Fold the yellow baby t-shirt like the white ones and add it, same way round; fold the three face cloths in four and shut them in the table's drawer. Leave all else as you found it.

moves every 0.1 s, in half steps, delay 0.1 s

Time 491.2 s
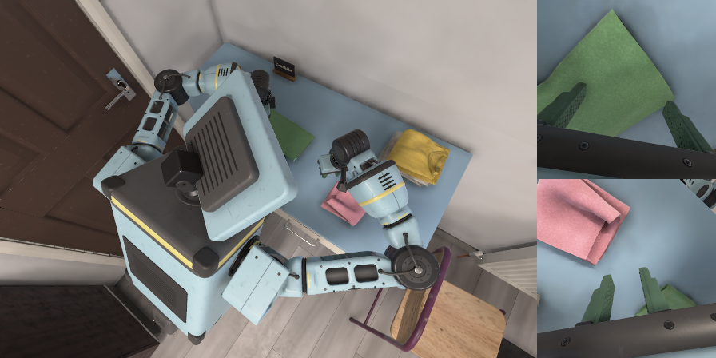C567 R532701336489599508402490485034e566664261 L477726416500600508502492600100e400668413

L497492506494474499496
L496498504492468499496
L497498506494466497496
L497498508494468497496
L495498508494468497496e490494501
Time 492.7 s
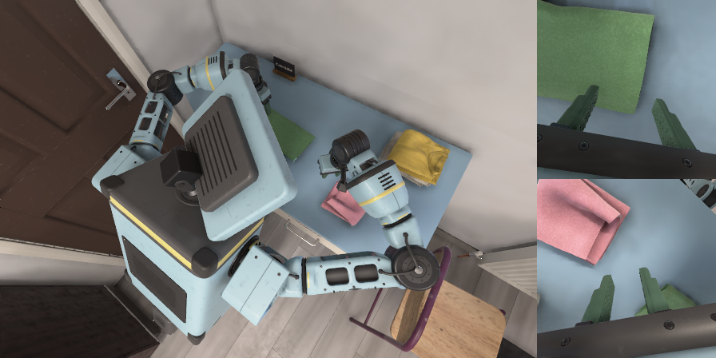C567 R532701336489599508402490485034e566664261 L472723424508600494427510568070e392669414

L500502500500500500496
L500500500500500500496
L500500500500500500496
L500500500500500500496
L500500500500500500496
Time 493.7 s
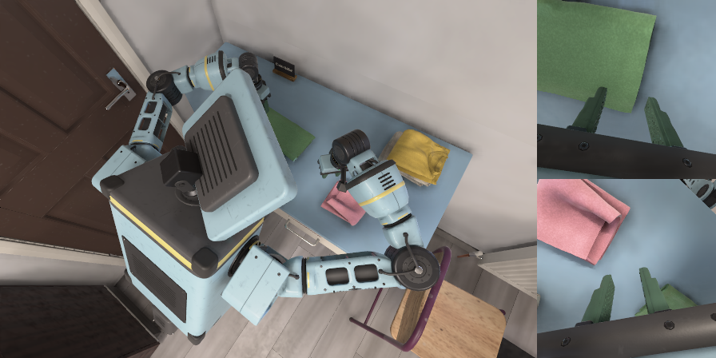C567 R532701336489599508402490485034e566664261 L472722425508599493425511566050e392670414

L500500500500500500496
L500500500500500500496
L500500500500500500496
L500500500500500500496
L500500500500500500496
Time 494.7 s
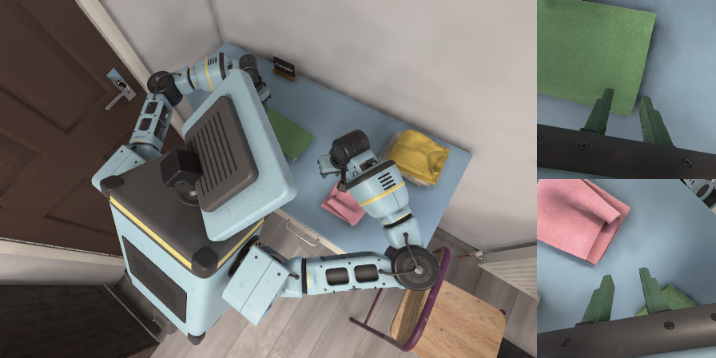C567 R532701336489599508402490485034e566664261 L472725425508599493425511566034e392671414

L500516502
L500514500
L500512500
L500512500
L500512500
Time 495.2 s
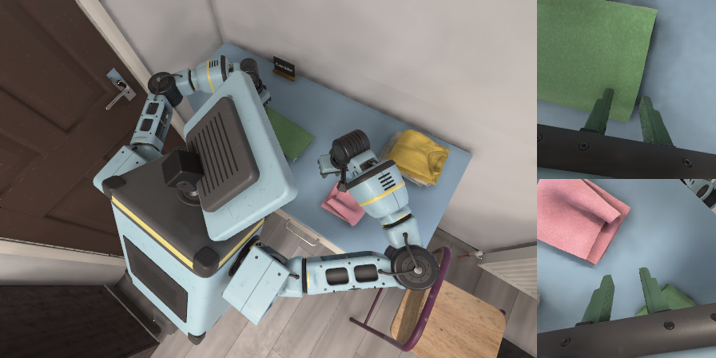C567 R532701336489599508402490485034e566665261 L471729425508599493425511566034e392672414

hold
hold
L500500500
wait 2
L500502500
L502506500
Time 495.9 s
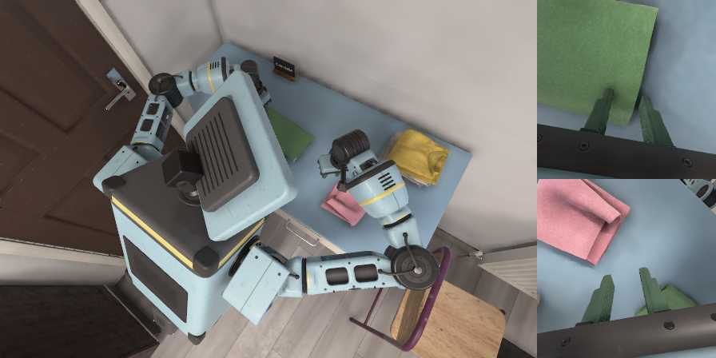C567 R532701336489599508402490485034e566665261 L471731425508599493425511566034e392673414

L502508500
L502508500
L500510500
L500510498
L500508500
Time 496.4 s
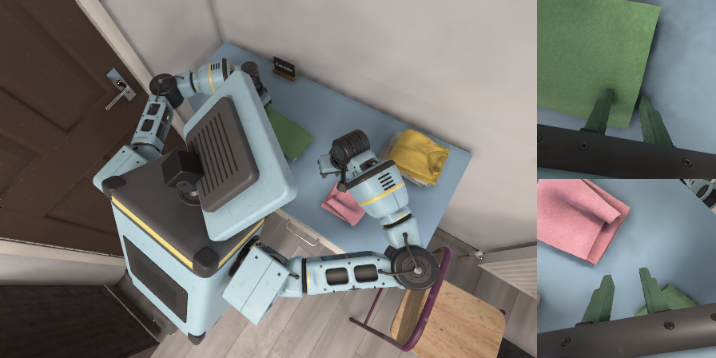C567 R532701336489599508402490485034e566665261 L472733425508599493425511566034e392674414

L500508500
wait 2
L500508498500500502495
L502508498
L502508498
L502510498500500500496
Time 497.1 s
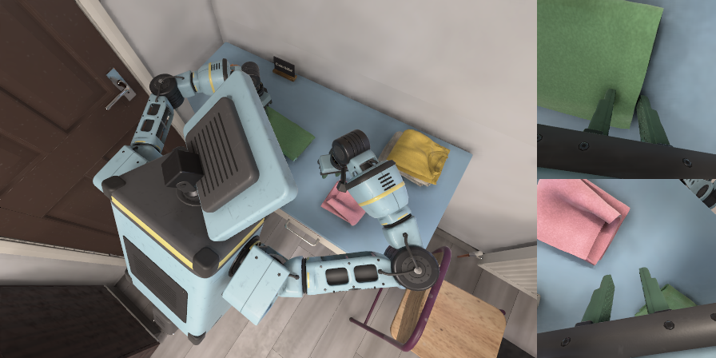C567 R532701335489599508402490485034e566665261 L472733425508599493425511566029e392674414

hold
L502510498500500502496
hold
L502510498500500502496
L502510496
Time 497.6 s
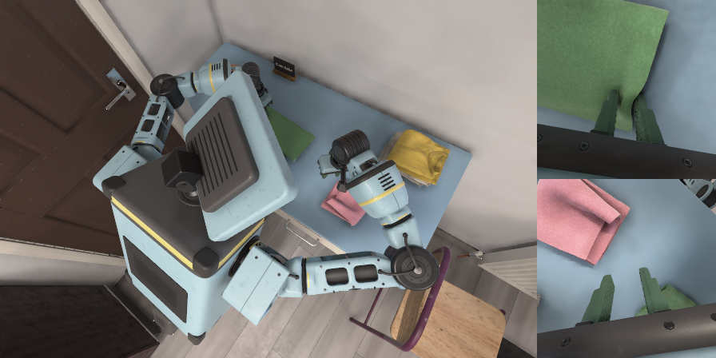C567 R532701335489599508402490485034e566665261 L473733424509599493426511566017e392674414

L502510498500500502496
L502510496
L502510498500500502496
L502510498
L502510496500500500497
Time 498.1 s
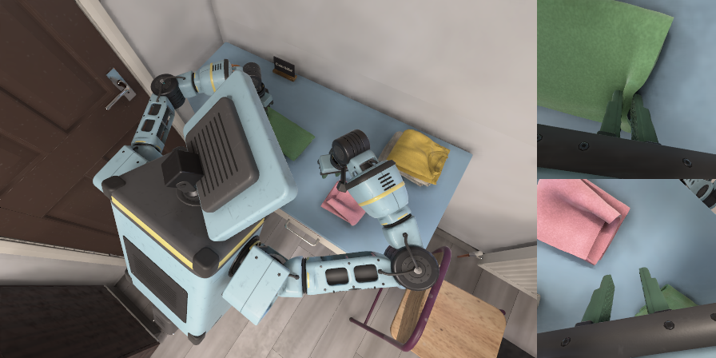C567 R532701335489599508402490485034e566665261 L473733424508599493425511566012e393674414

L504510496
L504510496500500502497
hold
hold
hold
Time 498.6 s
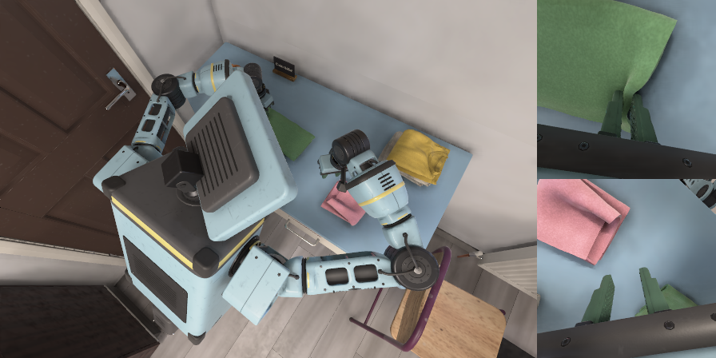C567 R532701335489599508402490485034e566665261 L474733423508599493425511566011e394674414

R503498494 L502488496502502504500
R509498485500500502500 L505466492505504506500
R512496479502500502500 L509454489507502507500
R512496479502500502500 L511454489509500509500
R510496481 L513458489509500511500
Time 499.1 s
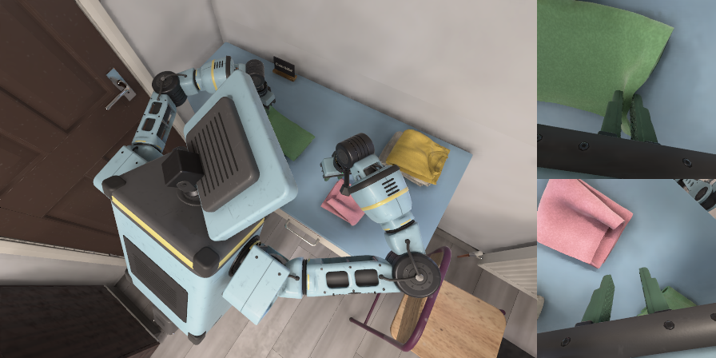C567 R534700332488599509402489485034e566665258 L475725422504600497426505567011e396671414

R510496481500500502500 L517460486507500511500e537466489
R510496481502500502500 L520464480507500511500
R510498481502500502500 L524466476507500511500
R510498481 L526470474507500509500
R510496481500500502500 L530472473509500509500
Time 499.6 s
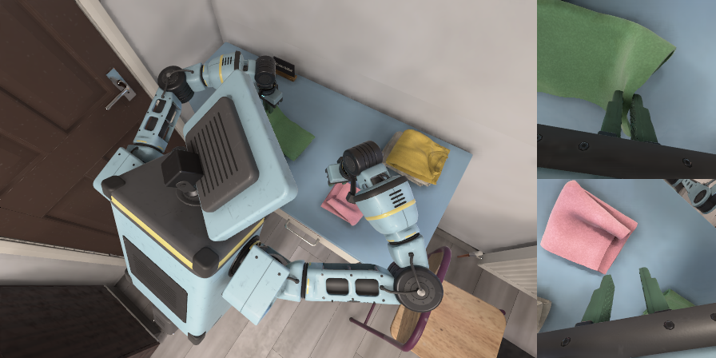C567 R537700327486599510402488484034e566666251 L481715417494600504426493567011e406663410

R510496481502500504500 L532476471509500511500
R512496481 L533480469507500511500
R512496481 L535484467507500509500
R510496481500500502500 L537488467507500509500
R510496481 L537494467509500509500e557490465
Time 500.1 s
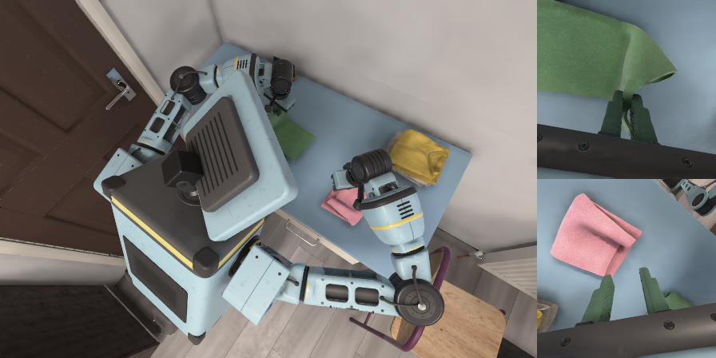C567 R540698322485598511402486484034e566667245 L490710408485598511427481566011e420659404

R510496481502500502500 L539498464509500509500e557490461
L539502464507500509500e557498459
R502500496 L537508465507500509500e554502457
L535514467507500509500
L535516467509500511500
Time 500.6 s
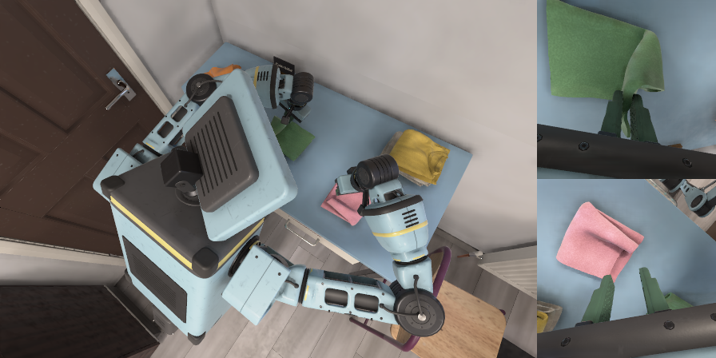C567 R541698319483598512402485484034e565667240 L500710399476595518430470564011e435657393

L533520469509500511500
L530522471507500509500
L519514482
hold
hold
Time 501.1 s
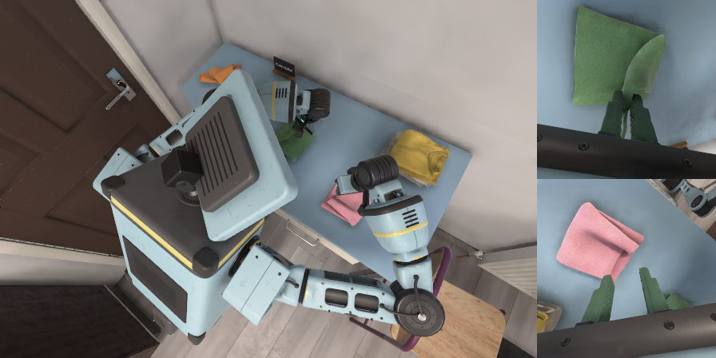C567 R541698319483598512402485484034e565667240 L507714392468592523432461562011e447661381

hold
hold
hold
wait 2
L505506493505494492500
L513512487511488483500
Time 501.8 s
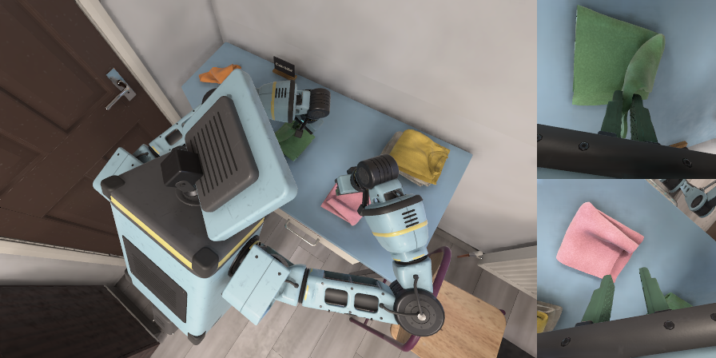C567 R541698319483598512402485484034e565667240 L507714393469592523432461562011e447661381

L515514485510486479500
L515516485510486479500
L515518487510486477500
L515520487510488479500e493498511
L513522487505492486500e500500502
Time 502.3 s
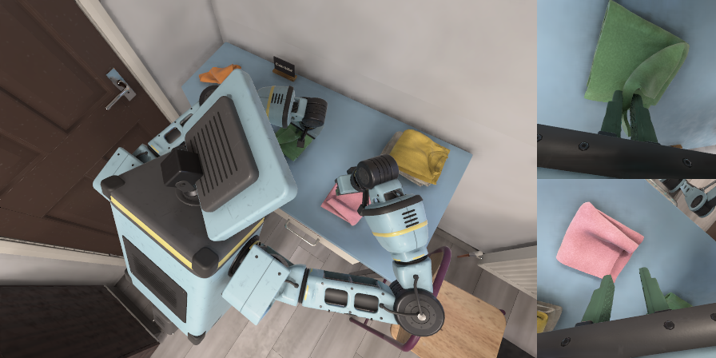C567 R541698319483598512402485484034e565667240 L511718389483594529419470550011e444662385

L513526487499496492500
L513530487498500496500
L511532487498500496500
L507518491
L504506498
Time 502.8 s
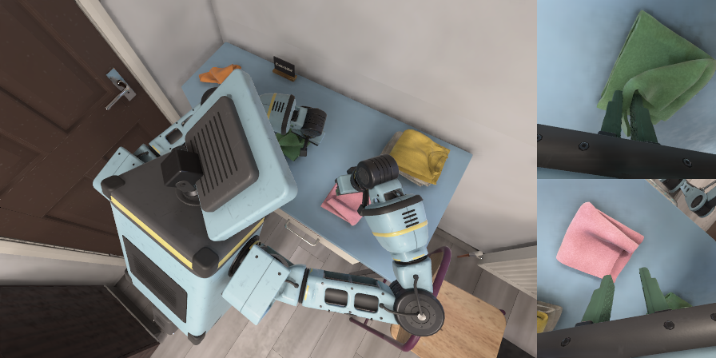C567 R541698319483598512402485484034e565667240 L514725386489595530415476546011e445664385

hold
hold
L500500498496500498500
L500500498494500499509
L500498500494500499500
